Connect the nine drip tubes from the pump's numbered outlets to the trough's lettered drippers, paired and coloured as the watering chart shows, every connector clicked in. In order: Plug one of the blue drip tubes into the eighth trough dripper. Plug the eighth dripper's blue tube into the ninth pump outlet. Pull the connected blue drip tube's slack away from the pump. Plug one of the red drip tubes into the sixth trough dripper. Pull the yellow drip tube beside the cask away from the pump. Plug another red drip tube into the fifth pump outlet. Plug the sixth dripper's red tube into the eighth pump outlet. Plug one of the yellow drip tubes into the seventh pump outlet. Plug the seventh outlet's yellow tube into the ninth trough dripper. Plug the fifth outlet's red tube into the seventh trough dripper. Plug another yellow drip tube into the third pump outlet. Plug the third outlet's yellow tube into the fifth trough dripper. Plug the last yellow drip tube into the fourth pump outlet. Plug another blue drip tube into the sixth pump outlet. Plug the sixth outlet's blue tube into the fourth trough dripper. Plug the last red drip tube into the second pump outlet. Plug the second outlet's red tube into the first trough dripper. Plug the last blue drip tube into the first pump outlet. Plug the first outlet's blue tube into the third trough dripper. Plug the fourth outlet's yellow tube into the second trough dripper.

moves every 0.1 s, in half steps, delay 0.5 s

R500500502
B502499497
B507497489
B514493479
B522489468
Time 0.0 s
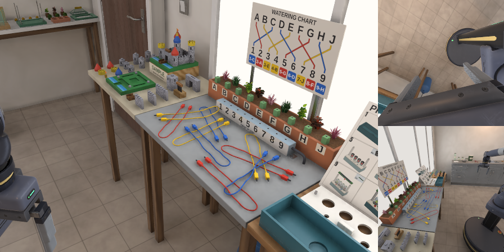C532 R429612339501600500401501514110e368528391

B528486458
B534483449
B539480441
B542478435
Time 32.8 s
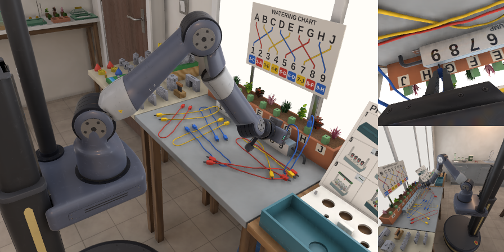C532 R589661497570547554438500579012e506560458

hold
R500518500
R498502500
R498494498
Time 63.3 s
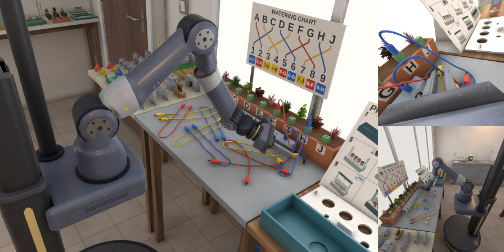C532 R589667477587542473469503405019e505566477

hold
hold
R500498500500500500481
hold
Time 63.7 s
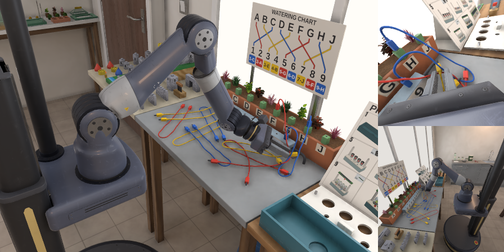C532 R587669478587542473469503405019e504567478

hold
hold
hold
hold
hold
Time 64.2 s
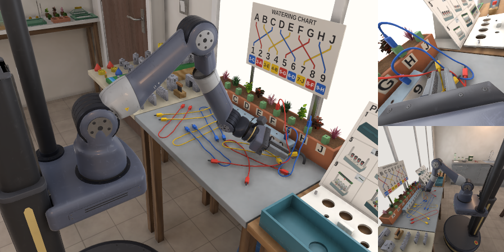C532 R586670478587542473469503405019e505568479

hold
R496490498498498500500
R492482497496498502500
R484482500
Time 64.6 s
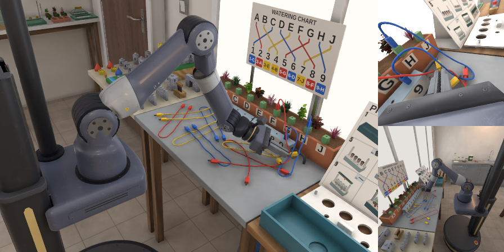C532 R586670478587542473469503405005e505568479

R475486506
R463490510500502502500
R455492512500504504500
R451494507503510508500
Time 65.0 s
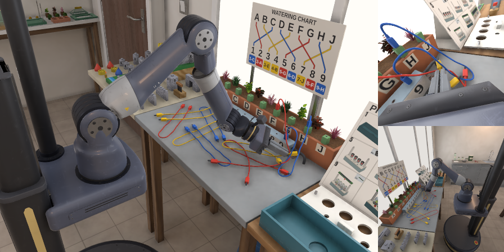C532 R586668478587542473470501405002e504567479

R450496499505518511500
R449496485507528513500
R447500469508538517500
R452506455510542517500
